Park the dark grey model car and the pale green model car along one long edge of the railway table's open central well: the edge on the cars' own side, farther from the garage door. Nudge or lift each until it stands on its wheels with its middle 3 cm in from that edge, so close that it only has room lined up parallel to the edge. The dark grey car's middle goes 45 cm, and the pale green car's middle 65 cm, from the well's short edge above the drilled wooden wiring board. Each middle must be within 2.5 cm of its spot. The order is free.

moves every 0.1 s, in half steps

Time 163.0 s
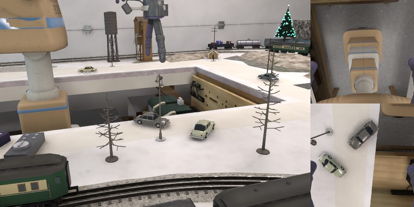C518 R501524448500600500472500596126t500426646i500574647e459432419 L467481547500600500528500404126t500575646i500426647e412412577

R496496502t500501500i500499500 L496498502
R492494503500510497500t500512500i500488500
R485488505498526493500
R476480508499546489500t500511499i500489499
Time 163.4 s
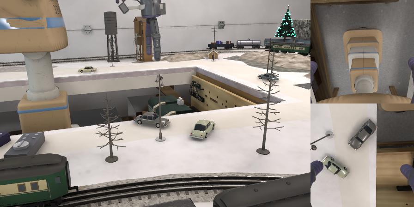C518 R499523449503600499484501599109t500437646i500563647e457432418 L467481547500600500528500404126t500575646i500426647e412412577

R468474512499562486500t500507499i500490499
R464472513498570485500t500506500i500489500
R464474513498570485500t500505500i500488500
R471476511498560487500t500506500i500488500
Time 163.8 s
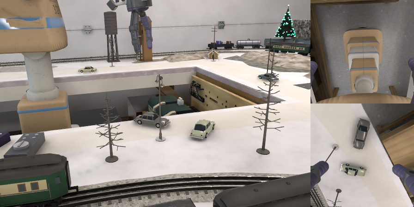C518 R492518451513599494533501594089t500444646i500550647e453430415 L466480547500600500528500404126t500575646i500426647e412412577

R479482508500544492500t500507500i500489500
R486490506500526494500t500508500i500495500
R492494503500512497500t500508500i500496500
Rt500508500
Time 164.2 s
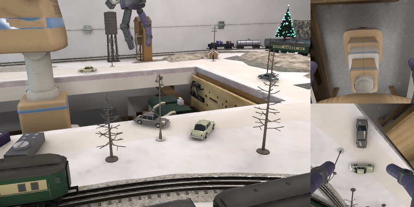C518 R491516451516598491549500587072t500454646i500542647e452428416 L467481547500600500528500404126t500575646i500426647e412412577

Rt500500501i500493499
Rt500510499i500477496
Rt500502500i500497500
Rt500515498i500487498
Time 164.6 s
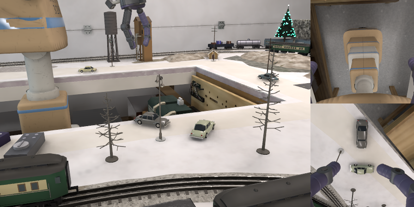C518 R491516451515598491549500587054t500460646i500530645e452428416 L467481547500600500528500404126t500575646i500426647e412412577

R494494503t500498500i500513502
hold
hold
Ri500505500
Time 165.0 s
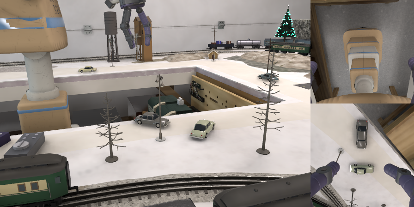C518 R490516452516598491549500587065t500459646i500540647e452427416 L466481547500600500528500404126t500575646i500426647e412412577

hold
hold
R497502503 L496504502
R497514503e499508507 L496516502e499518499
R496530502e493518510 L497532503e496532499
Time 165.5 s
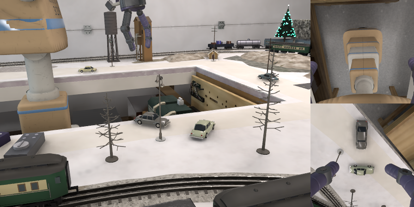C518 R490519452515598491549500587066t500459646i500541647e452428417 L467483547500600500528500404126t500575646i500426647e412413577

R496542502e493528510 L496544504e497542500
R499550501e501532511 L496550502e503544503
R497548500e502536507 L496548502e504544501
R497538500e499536504 L499540501e501542499
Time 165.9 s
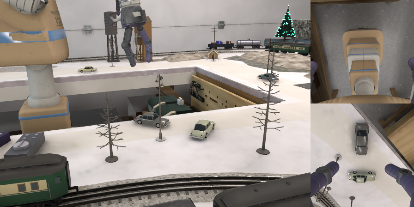C518 R490529452515598491549500587066t500459646i500541647e451434419 L467494547500600500528500404126t500575646i500426647e411421578

R496534502e499536504 L496536502e500542497
R496538502e500536506 L496540502e501542499
R497536503e500536506 L496538502e501542499
R499538501e500538506 L497540503e501544499
